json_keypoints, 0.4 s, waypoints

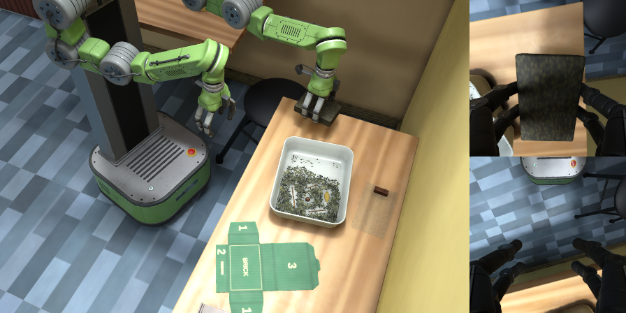R 482 -53 866, 0 0 -100, 0 100 0, 69, tips 18 -43 147, 18 42 147, -18 42 147, -18 -43 147. L 684 194 861, 1 0 -100, -11 99 0, 74, tips 18 46 147, 18 -44 147, -18 -44 147, -18 46 147. Base. Camera 1116 -713 1907, -39 46 -80, 77 64 0
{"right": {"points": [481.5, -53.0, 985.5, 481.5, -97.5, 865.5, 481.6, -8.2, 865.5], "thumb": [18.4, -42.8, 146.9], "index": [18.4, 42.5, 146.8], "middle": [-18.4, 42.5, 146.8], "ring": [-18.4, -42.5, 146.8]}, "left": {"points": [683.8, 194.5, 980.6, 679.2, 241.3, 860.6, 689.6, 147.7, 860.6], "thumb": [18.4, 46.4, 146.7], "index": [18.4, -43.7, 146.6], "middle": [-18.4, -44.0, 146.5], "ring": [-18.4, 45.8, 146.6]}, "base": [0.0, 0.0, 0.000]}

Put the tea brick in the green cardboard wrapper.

{"right": {"points": [481.3, -53.0, 985.6, 481.4, -97.7, 865.6, 481.5, -8.2, 865.6], "thumb": [18.4, -42.6, 146.9], "index": [18.4, 42.8, 146.8], "middle": [-18.4, 42.8, 146.8], "ring": [-18.4, -42.9, 146.8]}, "left": {"points": [630.0, 175.5, 995.1, 642.2, 213.2, 875.0, 618.3, 137.3, 875.1], "thumb": [18.4, 40.8, 146.6], "index": [18.4, -33.8, 146.5], "middle": [-18.4, -33.9, 146.5], "ring": [-18.4, 34.9, 146.5]}}
